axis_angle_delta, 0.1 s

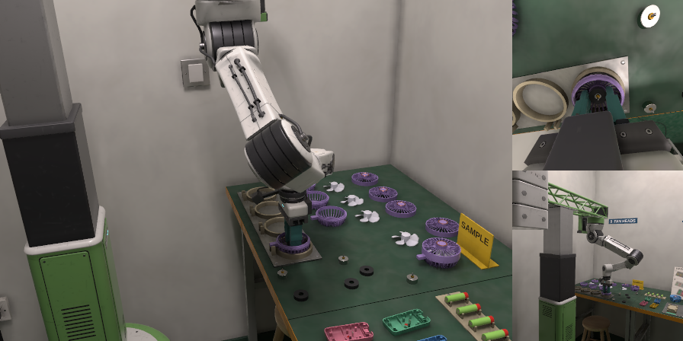R 453 -58 29, 0 0 -100, 0 -100 0, 33. Base. Camera 128 -1095 672, 20 90 -38, 97 -24 -4

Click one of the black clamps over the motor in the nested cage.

position: 0.0 0.0 -0.1; gripper: 4.6
base: 0.0 0.0 0.0
